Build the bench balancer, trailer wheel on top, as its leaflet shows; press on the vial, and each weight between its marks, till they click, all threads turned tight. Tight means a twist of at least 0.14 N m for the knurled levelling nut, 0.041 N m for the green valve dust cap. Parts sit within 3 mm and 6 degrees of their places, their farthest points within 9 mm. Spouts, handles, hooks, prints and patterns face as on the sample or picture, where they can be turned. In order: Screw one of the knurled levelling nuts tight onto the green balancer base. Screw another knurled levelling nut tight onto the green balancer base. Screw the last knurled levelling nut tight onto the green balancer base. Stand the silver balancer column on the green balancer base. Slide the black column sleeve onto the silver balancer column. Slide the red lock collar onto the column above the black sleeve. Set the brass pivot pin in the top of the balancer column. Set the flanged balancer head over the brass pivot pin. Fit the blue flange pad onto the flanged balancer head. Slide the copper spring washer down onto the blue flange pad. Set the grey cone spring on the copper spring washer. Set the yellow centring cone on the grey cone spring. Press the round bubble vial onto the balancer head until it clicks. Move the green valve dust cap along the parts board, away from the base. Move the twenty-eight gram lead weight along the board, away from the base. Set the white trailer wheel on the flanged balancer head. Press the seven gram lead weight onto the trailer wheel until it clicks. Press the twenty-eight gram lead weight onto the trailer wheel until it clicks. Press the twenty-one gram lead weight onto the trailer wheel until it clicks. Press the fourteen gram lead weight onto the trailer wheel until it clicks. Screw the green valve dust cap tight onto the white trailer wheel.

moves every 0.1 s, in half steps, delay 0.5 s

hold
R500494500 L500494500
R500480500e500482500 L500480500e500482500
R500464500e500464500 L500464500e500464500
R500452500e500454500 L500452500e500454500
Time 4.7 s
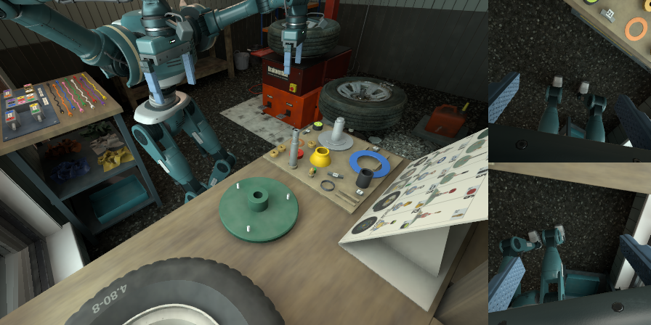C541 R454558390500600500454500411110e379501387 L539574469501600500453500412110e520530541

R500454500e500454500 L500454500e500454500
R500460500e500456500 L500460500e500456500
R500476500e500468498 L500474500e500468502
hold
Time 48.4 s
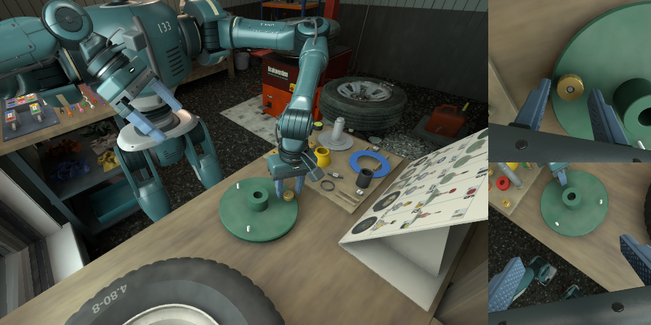C541 R458561358554584498495500400110e371526311 L523617359500600500403500474047e544538429

L493458564500394500500
L493458564500394502500
L494458566500394502500
L494458566502396500500e498488567
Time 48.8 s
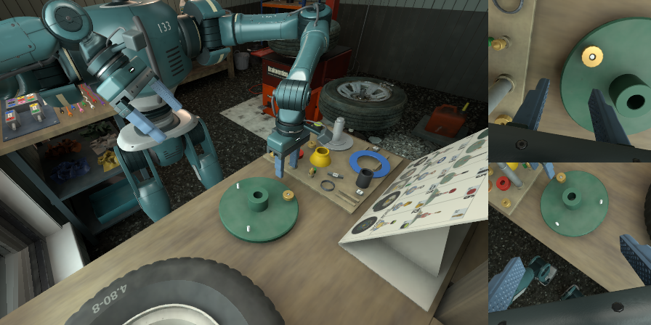C541 R458561358554584498495500400110e371526311 L522605372500600500440500420047e547533442

L493464564502394500500e495490566
L495478564502396500500e494498566
L496522556502408500500e496512556
L494566548500422500500
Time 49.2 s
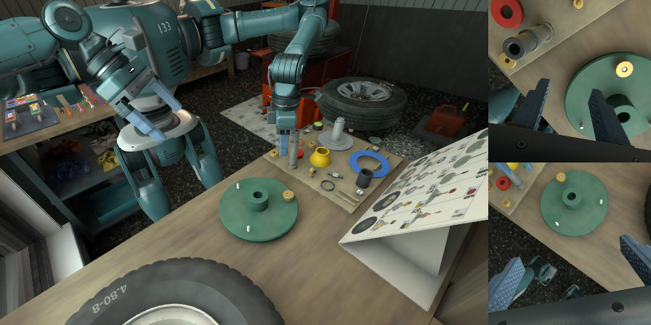C541 R458561358554584498495500400110e371526311 L521597385500600499511499401047e548530457

L495594541500432502500
L496598537500440502500
L495584529500452500500
L496562523500466500500
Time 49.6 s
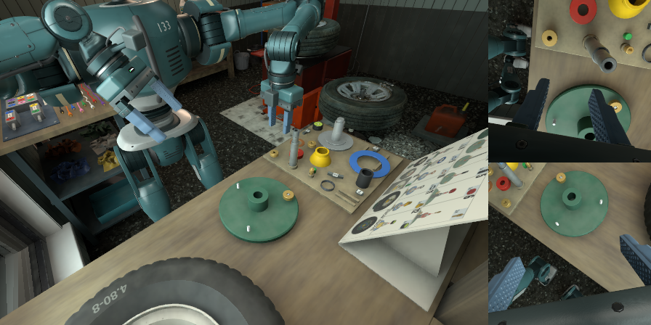C541 R458561358554584498495500400110e371526311 L520591399501600499575499434047e547530470

L498532513500482500500
hold
hold
hold
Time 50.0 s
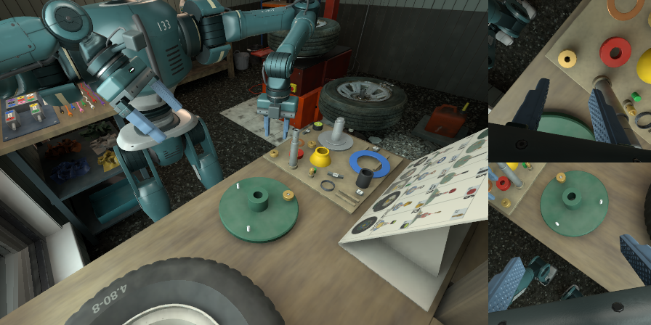C541 R458561358554584498495500400110e371525311 L519610407500600500597500475047e546537475

L502518498
L502536498
L500542500502500500500
L500534500e505504481
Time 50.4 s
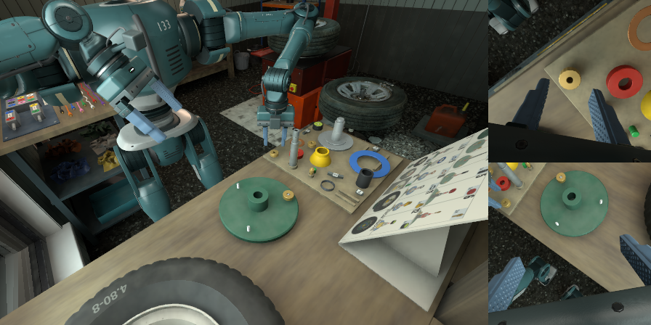C541 R458561358554584498495500400110e371525311 L518616409500600499599500487047e546539476

L500528500
L500522498
L500512500
hold
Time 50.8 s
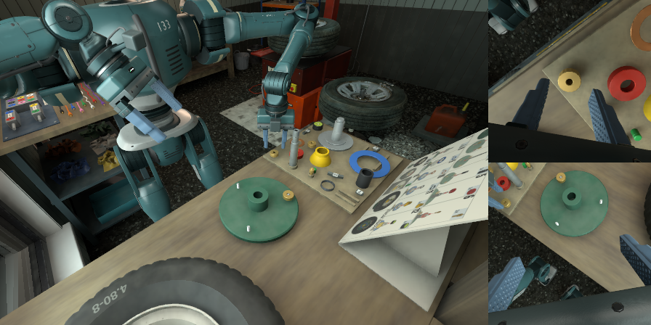C541 R458561358554584498495500400110e371525311 L519620409500600500599500487047e546540474

hold
L500500500500500500479
hold
hold
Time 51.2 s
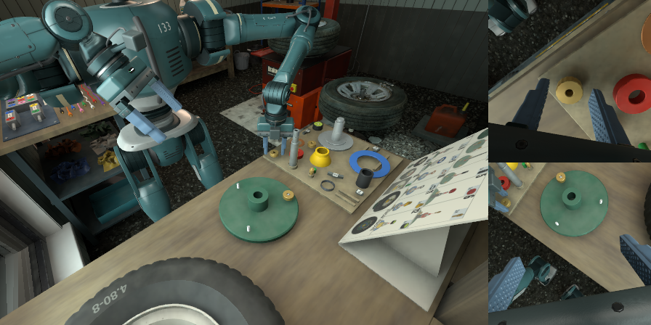C541 R458561358554584498495500400110e371526311 L518626409500600500599500487047e547541471

hold
hold
hold
hold
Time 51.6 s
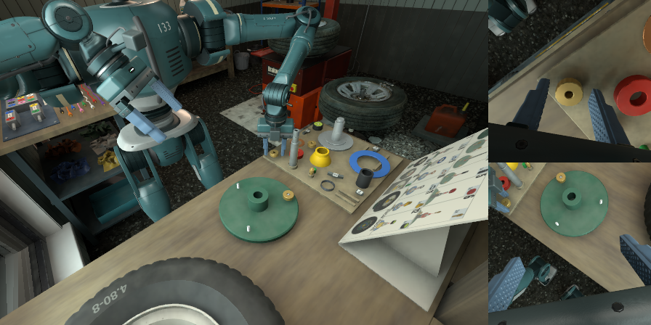C541 R458561358554584498495500400110e371526311 L519626409500600500599500487037e547541471

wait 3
L500476500
L497452496500494500500
L484440477500468498500
L466446457500436500500
L455466441500412500500e510488419
L448486434500398500500e509496403
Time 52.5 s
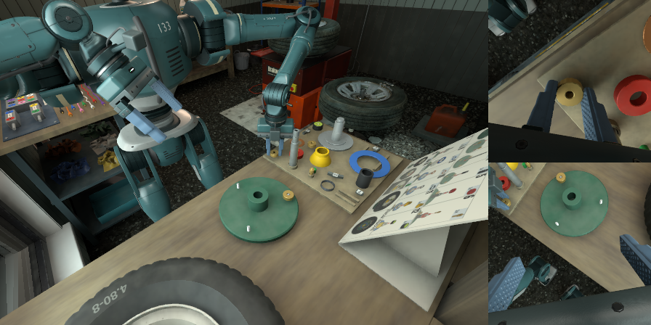C541 R458561358554584498495500400110e371526311 L519626409500600500599500487029e547541471

L447494432500394500500e502502398
L447496430500390500500e497506401
L447496430500390500500e491506404
L445496431498392500500e482510408
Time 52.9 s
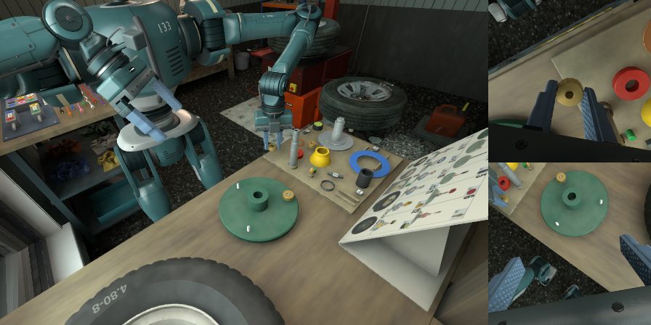C541 R458561358554584498495500400110e371526311 L514614403501600500598500517029e548538464

L445496431498392500500e478512412
L447496432500392500500e472512414
L455496441500406500500
L463496452500422500500
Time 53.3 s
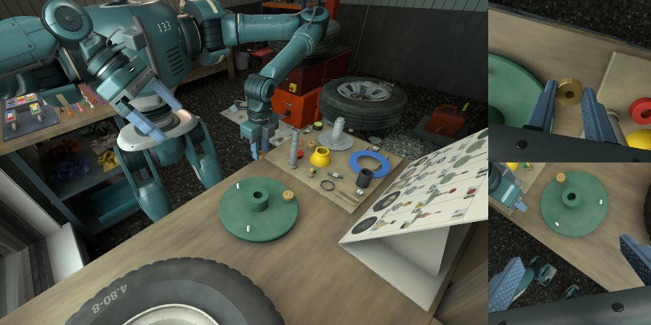C541 R458561358554584498495500400110e371526311 L505613391501600500567499574029e548538448

L479498471500454500500
hold
hold
L500500502498500500500
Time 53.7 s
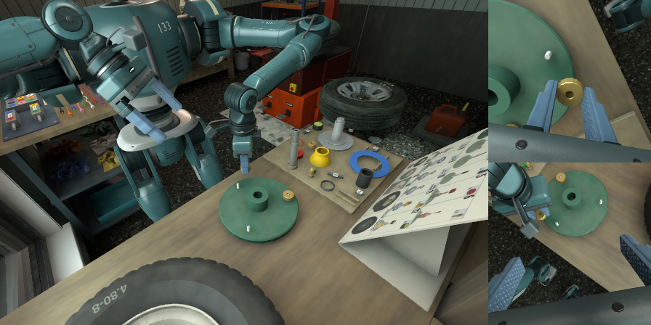C541 R458561358554584498495500400110e371526311 L493613376501600500496500600029e543540429

hold
hold
L502516502
L502532502
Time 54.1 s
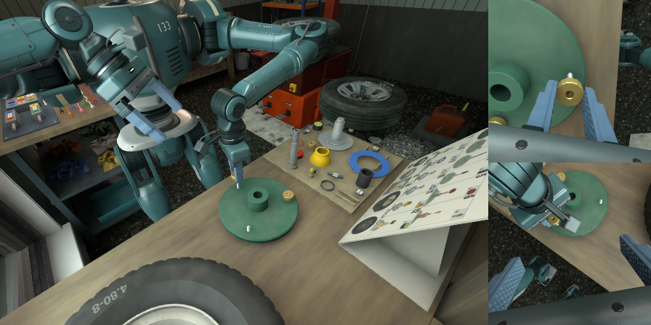C541 R458561358554584498495500400110e371526311 L488612369501600500461500592029e540542421

L502534502
L500524500
L500518500
L500516500
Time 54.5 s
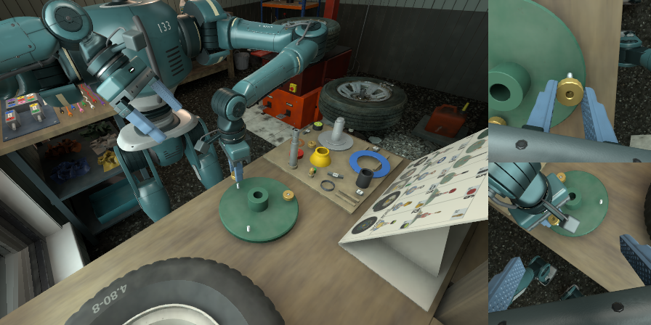C541 R458561358554584498495500400110e371526311 L488612370501600500461501592029e540543421

L500516500
L500516500
L500510500
hold
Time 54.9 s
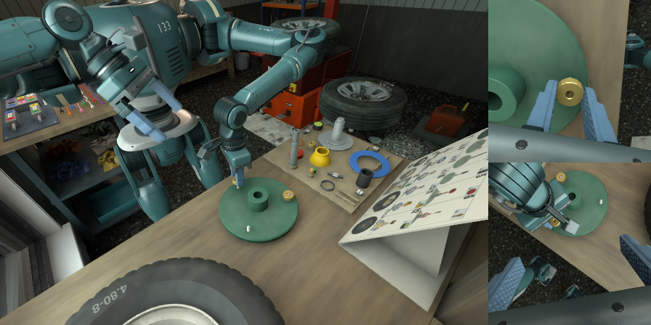C541 R458561358554584498495500400110e371526311 L488619370501600500461501592029e540546421

hold
L500502500502544500500
L500502500502590500500e499484492
L500502500500612500500
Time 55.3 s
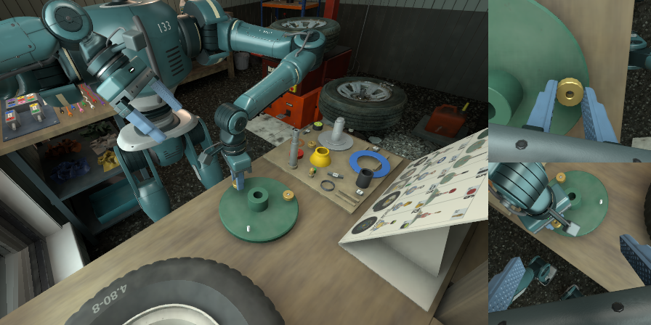C541 R458561358554584498495500400110e371526311 L488622370501600500461501592029e539547421

L500502500500614500500
L500502500500616500500
L500502500500616500500e497484492
L500502500500616500500
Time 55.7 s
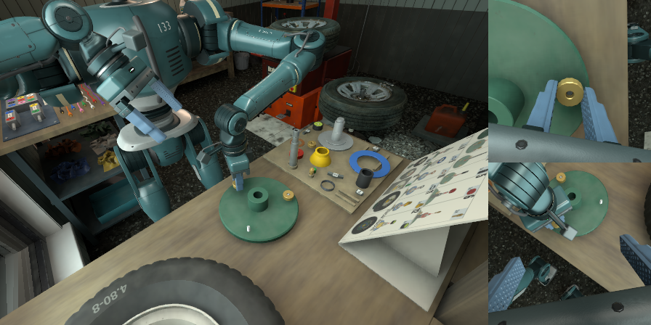C541 R458561358554584498495500400110e371526311 L488622370501600500490500599029e539546420

L500502500500616500500
L500502502500614500500
L500502502500614502500
L500502502502614500500e497486492
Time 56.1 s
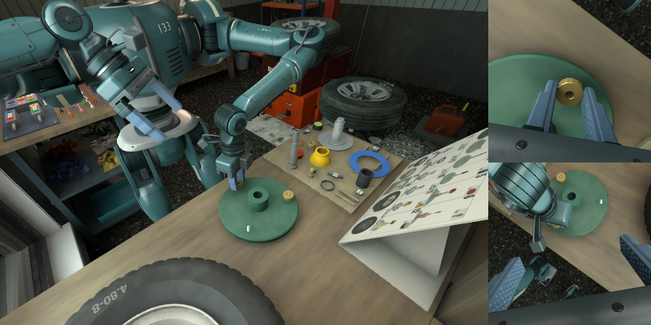C541 R458561358554584498495500400110e371526311 L488622370501600500557499582029e539544419

L502502502502614500500
L502502502500614500500
L502502502500616500500
L502502502502614500500e497486494
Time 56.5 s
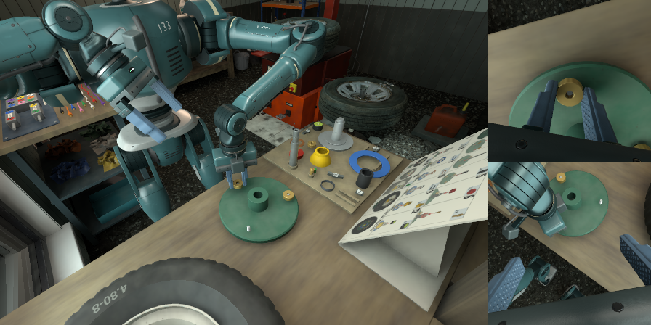C541 R458561358554584498495500400110e371526311 L488622370501600500600499503029e539541418

L502502500502614500500
L502502500500614500500
L502502500500614500500
L502502500500614500500e497490496
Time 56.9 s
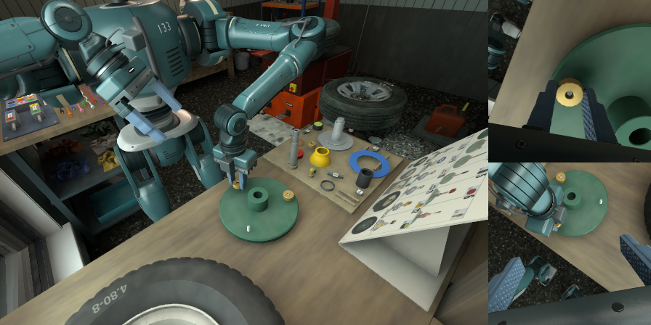C541 R458561358554584498495500400110e371526311 L488622370501600500577499437029e538539418

L502502500500614500500
L502502500500614500500
L502502500500614500500
L502502500500614500500e495486493
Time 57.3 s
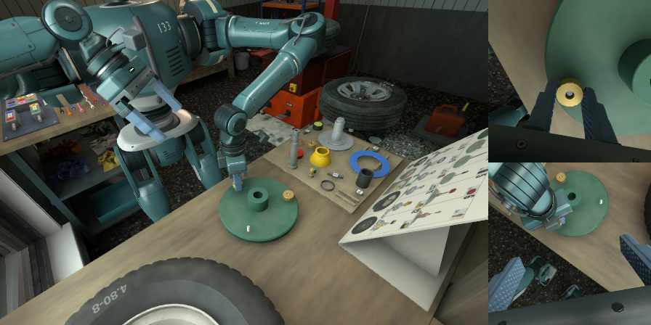C541 R458561358554584498495500400110e371526311 L488622370501600500497500400029e538537417

L502502500500614500500
L502502500500614500500
L502502500500614500500
L502502500500616500500
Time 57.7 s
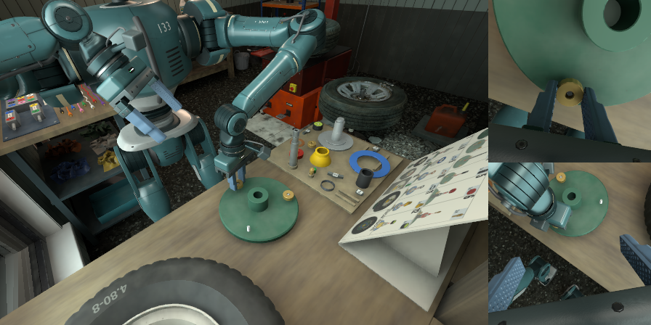C541 R458561358554584498495500400110e371526311 L488622370501600500425500434029e537535416

L502502500500606500500
L502502500500570500500
hold
hold
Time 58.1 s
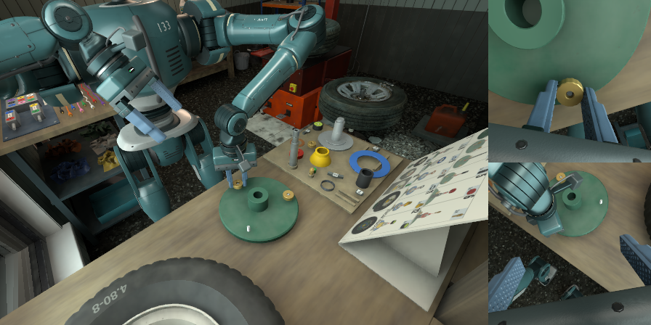C541 R458561358554584498495500400110e371526311 L488622370501600500400501510029e537533415

hold
L502502500500500500510
hold
hold
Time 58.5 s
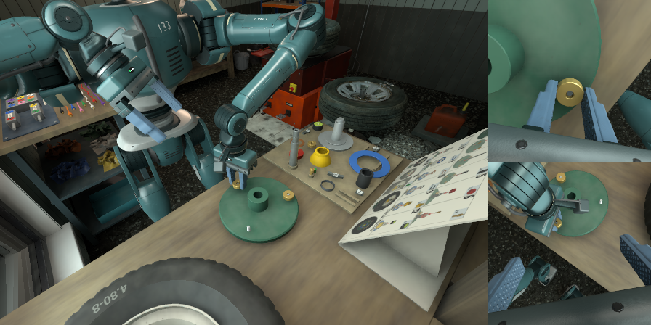C541 R458561358554584498495500400110e371526311 L488622370501600500418501558029e536532415

hold
L498498500500474500500
L498500500500432500500e500500500
L500500500500400500500
L500500498500388500500
